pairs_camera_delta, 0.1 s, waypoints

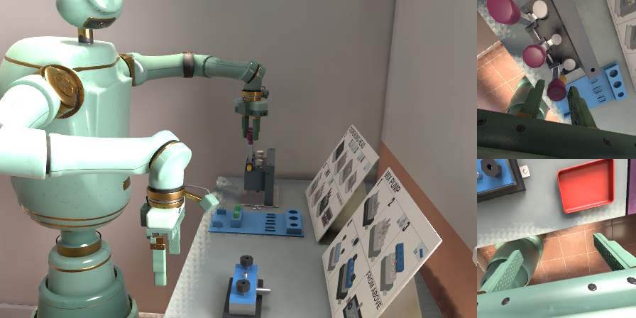R -134 195 917, -2 96 28, -8 28 -96, 110. L 41 -80 1639, -2 96 28, 68 22 -70, 37. Base. Camera 1404, 2 -96 -28

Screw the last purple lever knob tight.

R: position x=+0 y=-1 z=+0 | L: position x=+1 y=+0 z=+1 rotation rx=+0.1 ry=+0.6 rz=-0.1 | base forward=+0 left=+0 turn_left=+0.0
